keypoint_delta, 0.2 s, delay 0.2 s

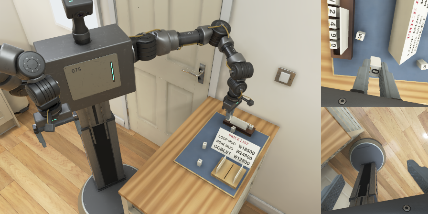R -344 697 601, 0 100 0, -88 0 -47, 110. L 359 978 985, 0 100 0, -70 0 -72, 17. Base. Camera 1129, 0 68 73, 100 0 0

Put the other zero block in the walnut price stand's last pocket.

R500500500 L535508580514501513489501492 B500500500
